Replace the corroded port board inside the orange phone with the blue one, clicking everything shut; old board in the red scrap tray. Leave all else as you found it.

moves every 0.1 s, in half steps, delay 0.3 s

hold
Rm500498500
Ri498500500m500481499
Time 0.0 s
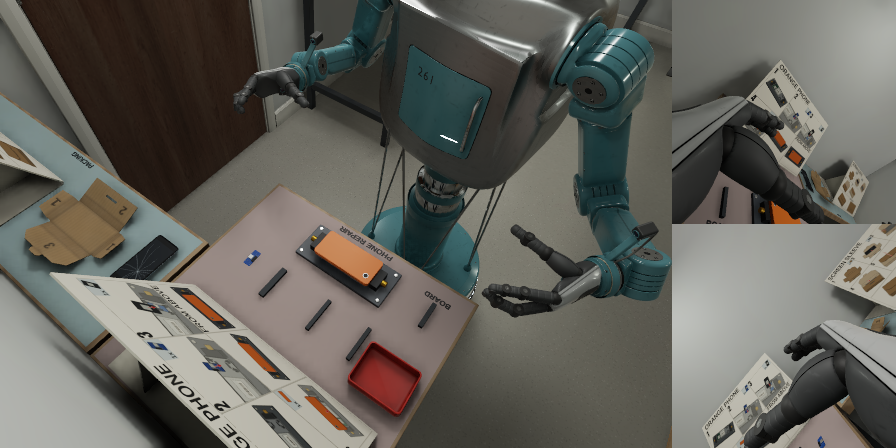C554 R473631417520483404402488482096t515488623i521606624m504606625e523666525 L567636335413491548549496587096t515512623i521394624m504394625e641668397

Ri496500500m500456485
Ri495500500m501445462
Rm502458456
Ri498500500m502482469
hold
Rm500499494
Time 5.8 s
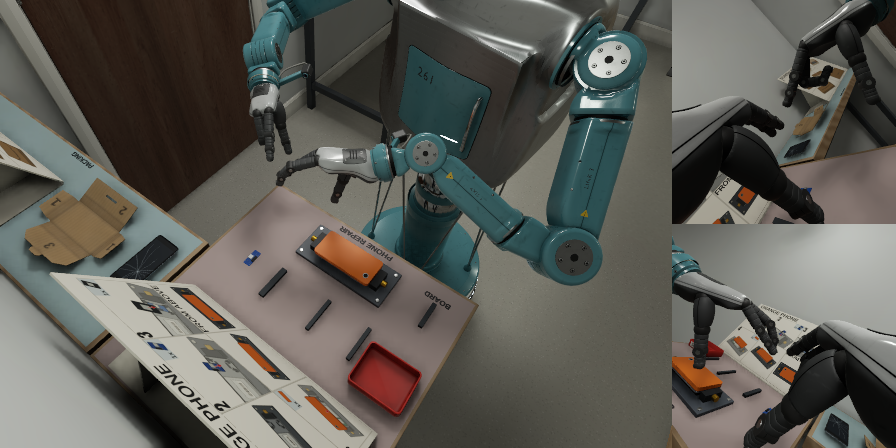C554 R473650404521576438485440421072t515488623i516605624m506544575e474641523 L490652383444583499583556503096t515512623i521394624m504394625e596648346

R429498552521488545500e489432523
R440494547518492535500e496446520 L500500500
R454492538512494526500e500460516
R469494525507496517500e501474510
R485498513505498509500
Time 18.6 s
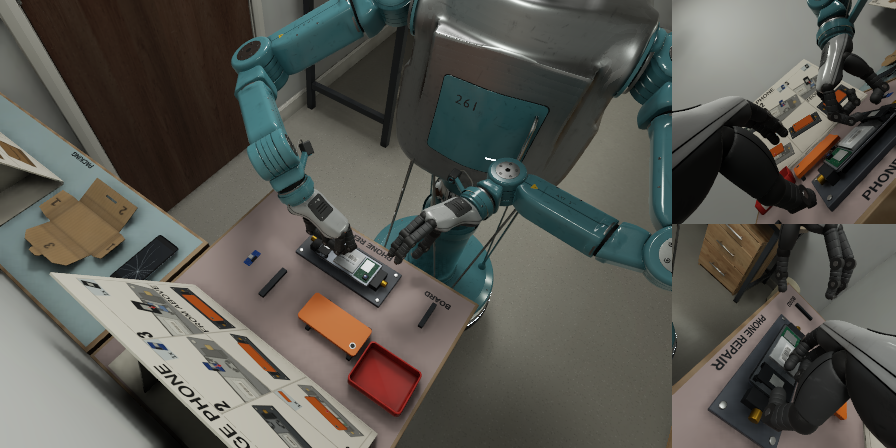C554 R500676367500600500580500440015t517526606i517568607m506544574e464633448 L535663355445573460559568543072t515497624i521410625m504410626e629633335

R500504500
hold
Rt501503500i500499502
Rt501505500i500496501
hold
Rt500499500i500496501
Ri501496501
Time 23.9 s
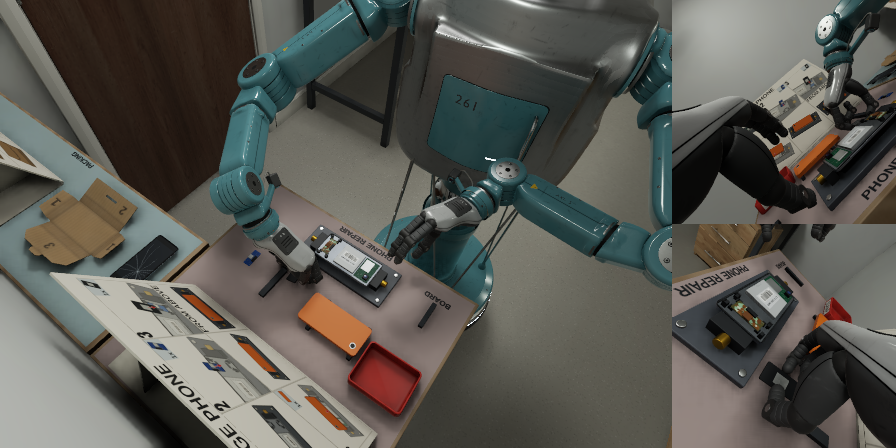C554 R485684355500600500580500440010t518528608i519561606m506545564e468635437 L535663355445573460559568543072t515497624i521410625m504410626e629633335

R500492500
R500482500
R500466500t499501500i499501501m500499503
R503456503t499502499i499502501m500499506e487478503
R520456517i499502501m500500506
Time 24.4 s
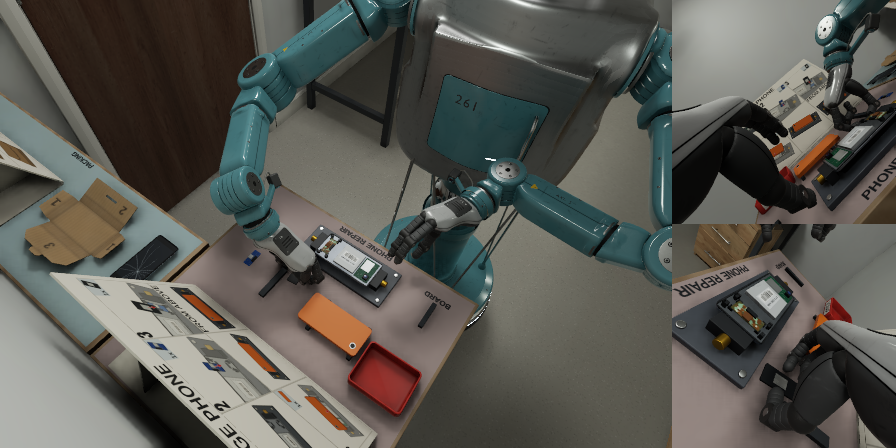C554 R485684355500600500580500440015t519525608i519564606m506545564e468635437 L535663355445573460559568543072t515497624i521410625m504410626e629633335

R543462534m500500506
R556478546m500500504
R558494548m500499503
R546508537502500499500t500501500
R531514523m500500501
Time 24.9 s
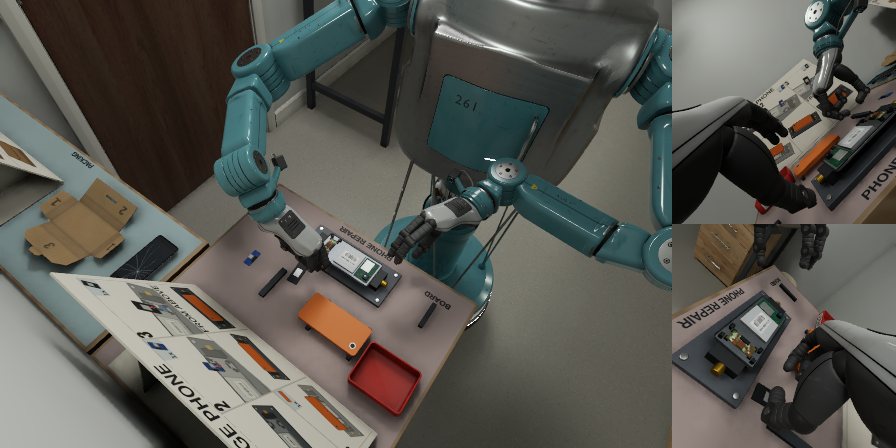C554 R489674358499600499580500440014t518527607i518566607m506544571e464631440 L535663355445573460559568543072t515497624i521410625m504410626e629633335

R515510511
R507504505
hold
hold
R497506500496498495500
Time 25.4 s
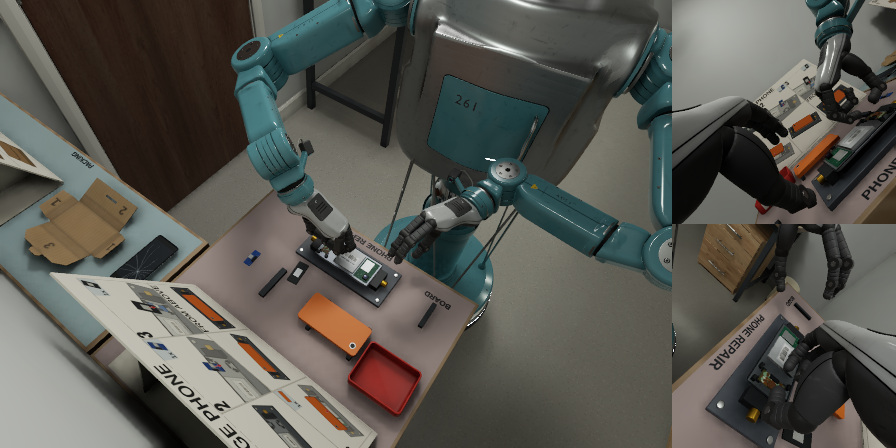C554 R500675366500600500580500440013t518527607i518566607m506543574e463632447 L535663355445573460559568543072t515497624i521410625m504410626e629633335

R497510503494496490500
R497512503492496488500
R498512501493496492500
R498518501496498495500
R498518501499498498500
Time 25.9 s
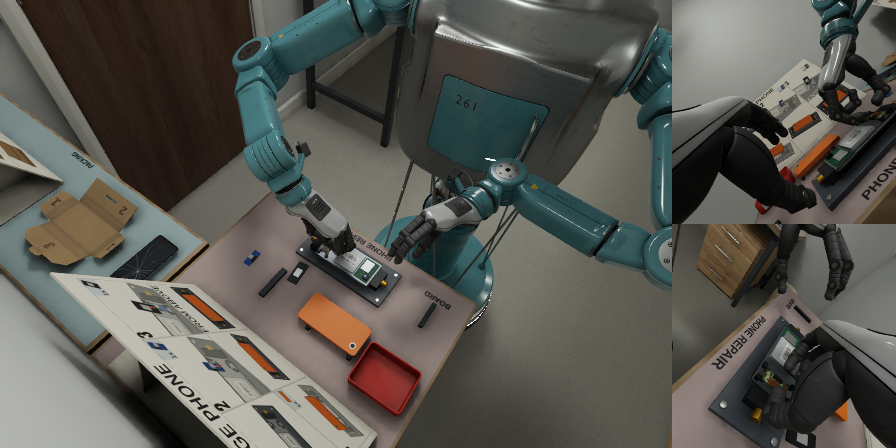C554 R500676367504600497581495442013t518527607i518566607m506544574e464633449 L535663355445573460559568543072t515497624i521410625m504410626e629633335

R500512500
hold
hold
Rt500501501i500498500
Rt500504501i500496500
hold
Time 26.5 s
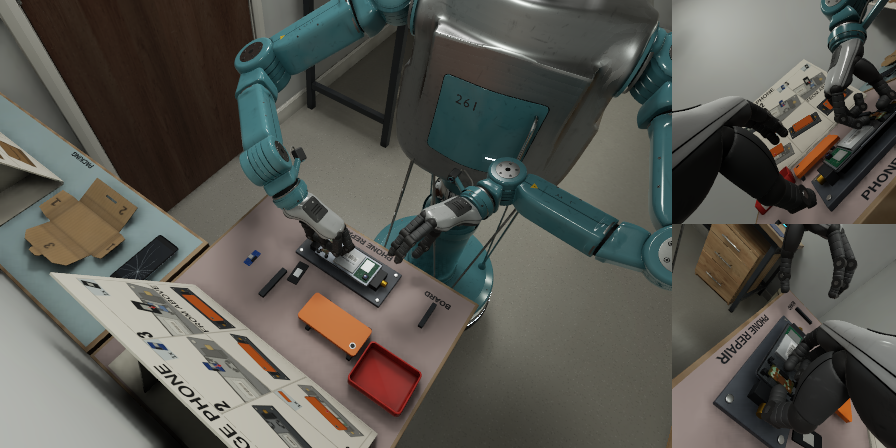C554 R499678367507600494582491444012t518528605i518566607m506544574e464635450 L535663355445573460559568543072t515497624i521410625m504410626e629633335

R502508499i501496500
Ri501496500
Rt500503501i500501500
hold
Rt500503501i499501500
hold
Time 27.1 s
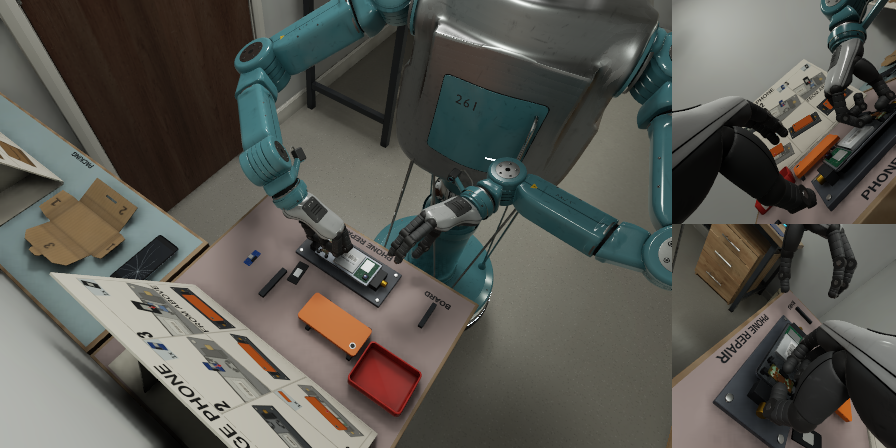C554 R499678367507600494582491444007t518531605i518562608m506544574e464635450 L535663355445573460559568543072t515497624i521410625m504410626e629633335

Rt500502501
R503508500t500502501
Rt500500501i500497499
Rt501508497i502490495m500500498
Rt502514493i503484491m500500497
Rt502517491i503483490m500500497
Ri504482490m500500497
Rt502518491m500500497
Rm500500497
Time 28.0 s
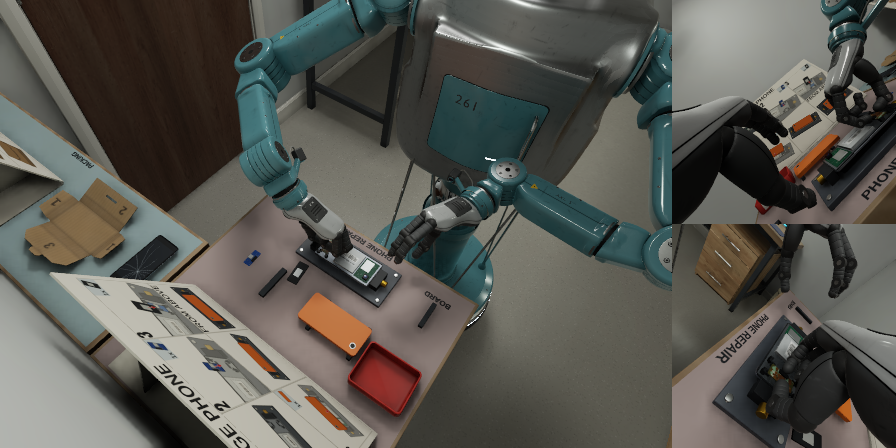C554 R499679367507600494582491444003t518535605i518562607m506544572e464635450 L535663355445573460559568543072t515497624i521410625m504410626e629633335

Rm500500497
hold
Rm500500497
hold
Rm500500497
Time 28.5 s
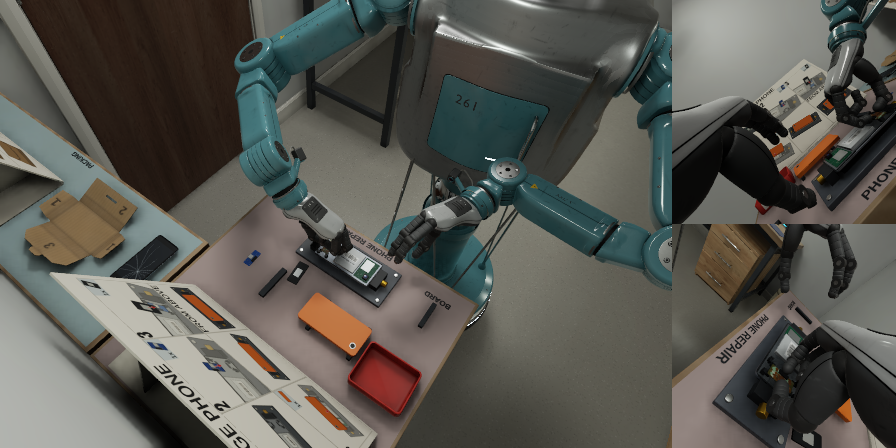C554 R499678367507600494582491444003t517535605i518562608m506544567e464635450 L535663355445573460559568543072t515497624i521410625m504410626e629633335

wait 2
Rt503518490m500501499
hold
R503506500
R503504500
R502502499
R502500499
hold
R503498500
R503496500
hold
R502494499
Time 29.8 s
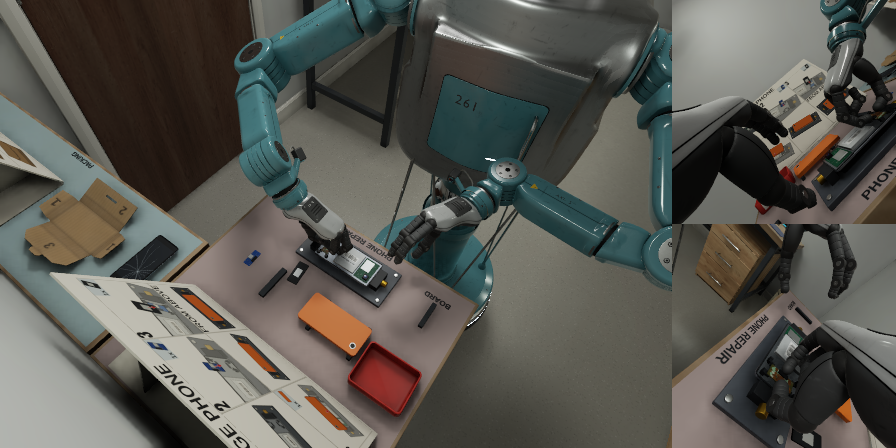C554 R499678367507600495582491444003t517535606i518561608m506545563e464635450 L535663355445573460559568543072t515497624i521410625m504410626e629633335

R502492499
hold
R500490500
R500488500
R501494502
R500498500
R498498501
hold
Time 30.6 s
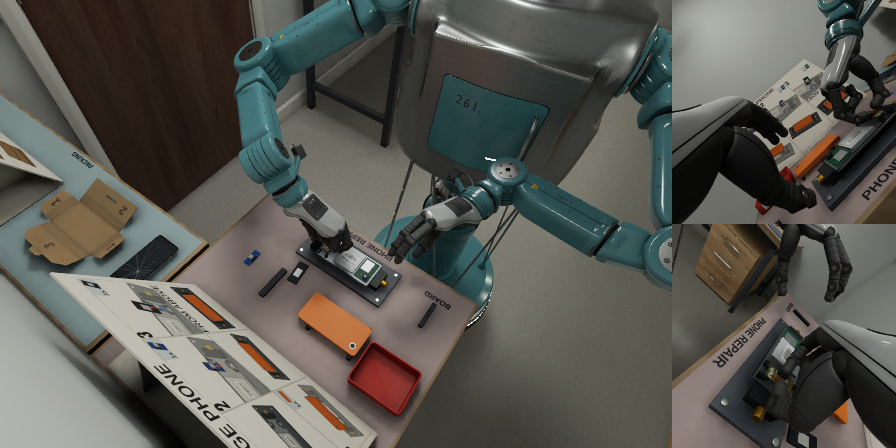C554 R500676367507600495582491444003t518534606i518561608m506545563e464634450 L535663355444573460559568543072t515497624i521410625m504410626e629633335

hold
hold
R500496500t502515490i503487491
R500492500t501511493i502490494
R502488499505500506500t501509494i502493495
R503486495508502512500t500507496i501494497
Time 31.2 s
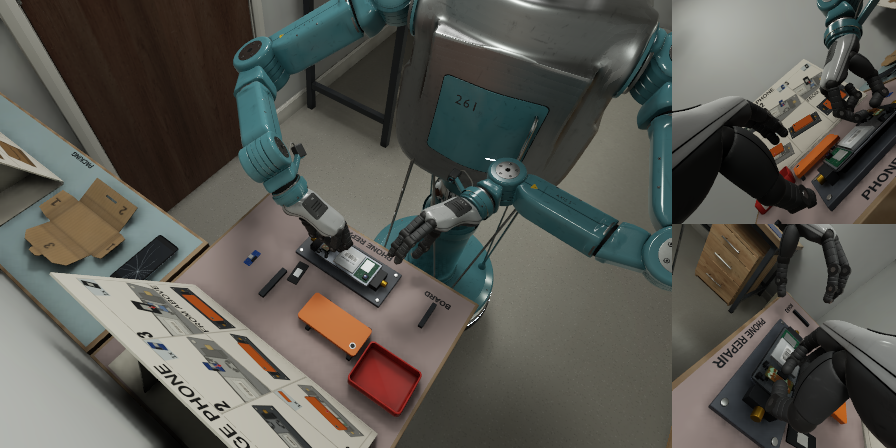C554 R500676367507600495582491444003t518534606i518561608m506545563e464634450 L535663355445573460559568543072t515497624i521410625m504410626e629633335

R510484481499508514500t500506496i501495497
R515484466488516511500t500505497i500496498
R519486454480522510500t500504497i500497498
R520486447475524508500t500504498i500497499
R523486445473524508500
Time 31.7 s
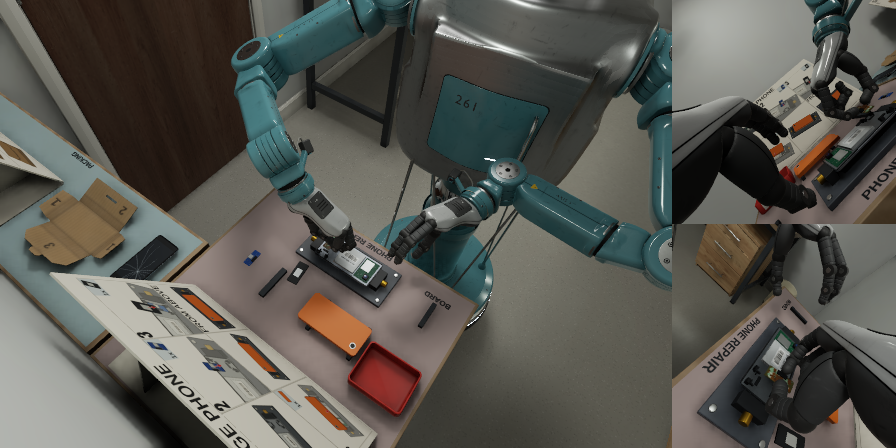C554 R501672364499600495580498440004t518534606i518561608m506545563e464633447 L535663355445573460559568543072t515497624i521410625m504410626e629633335

R525486446471526507500t500503498
R525488446471526507500t500504498
R523488445473524508500
R525488444473524508500
R524490442474524507500m500500501
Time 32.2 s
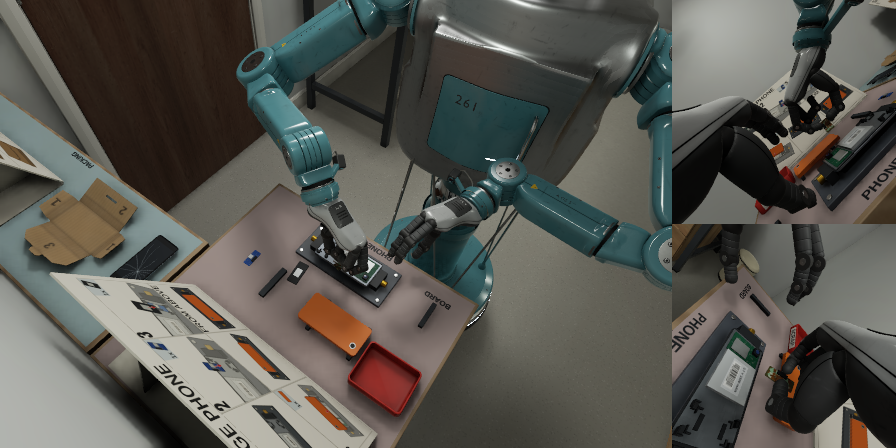C554 R506669349489596474565487425004t518535605i518562608m506545563e466636444 L535663355445573460559568543072t515497624i521410625m504410626e629633335

R524494439486520502500
R524502434502514496500
R525510425518506490500
R526516424529502485500
R528516422532500482500
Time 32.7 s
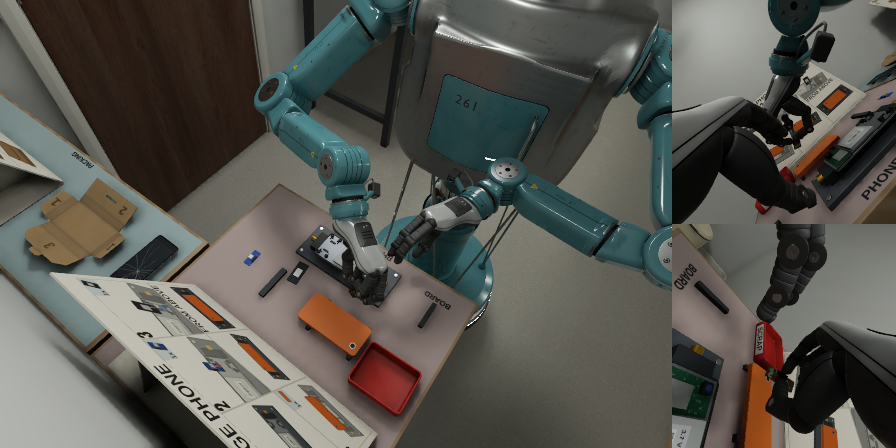C554 R512666333479590461550476417004t518535605i518562608m506545564e475645435 L535663355445573460559568543072t515497624i521410625m504410626e629633335

R528516422531500481500
R525516425530502482500
R523516429528502483500
R518516447515500484500
R511518470498500486500
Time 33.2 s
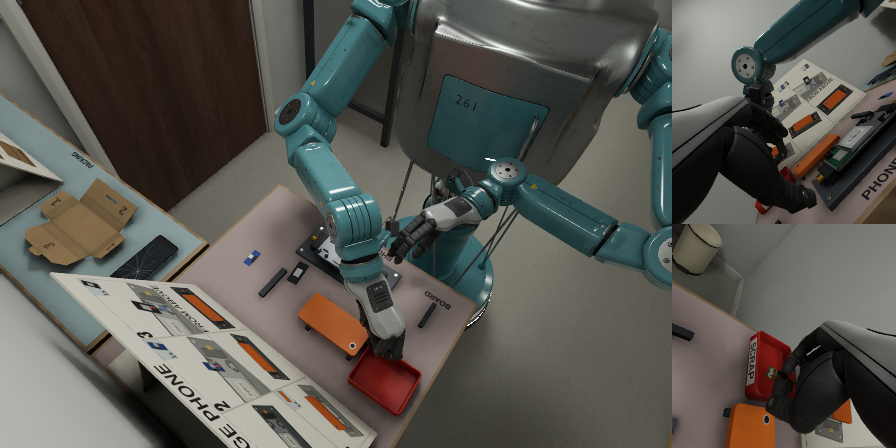C554 R520671314492599486546491412004t518535605i518562608m506545564e488638411 L535663355445573460559568543072t515497624i521410625m504410626e629633335

R502518485487502488500
R499514493485502492500
R500508497489500496500
hold
hold
